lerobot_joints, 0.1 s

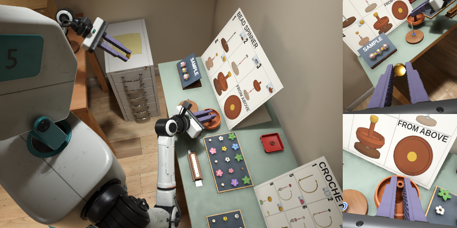R joints 12 7 -34 111 150 79 47, 558 -150 866, 81 -21 -54, -25 -97 0, 13. L joints 24 47 1 105 -89 87 129, 496 245 1004, 35 -71 -61, -93 -33 -15, 24. Torso joints 363. Base. Camera 73 -388 1813, 35 34 -87, 64 -76 -4
{"right_j1.pos": 12.1, "right_j2.pos": 6.9, "right_j3.pos": -34.3, "right_j4.pos": 111.3, "right_j5.pos": 150.5, "right_j6.pos": 78.6, "right_j7.pos": 47.0, "right_grip.pos": 10, "left_j1.pos": 24.0, "left_j2.pos": 46.6, "left_j3.pos": 1.3, "left_j4.pos": 105.3, "left_j5.pos": -89.1, "left_j6.pos": 86.9, "left_j7.pos": 129.3, "left_grip.pos": 19, "t1.pos": 363.4, "forward.pos": 0.0, "left.pos": 0.0, "turn_left.pos": 0.0}

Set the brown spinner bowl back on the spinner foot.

{"right_j1.pos": 15.9, "right_j2.pos": 4.4, "right_j3.pos": -34.7, "right_j4.pos": 114.6, "right_j5.pos": 150.9, "right_j6.pos": 85.5, "right_j7.pos": 43.2, "right_grip.pos": 0, "left_j1.pos": 24.1, "left_j2.pos": 46.6, "left_j3.pos": 1.3, "left_j4.pos": 105.3, "left_j5.pos": -89.0, "left_j6.pos": 86.9, "left_j7.pos": 129.3, "left_grip.pos": 0, "t1.pos": 362.7, "forward.pos": -0.3, "left.pos": 0.0, "turn_left.pos": 0.0}
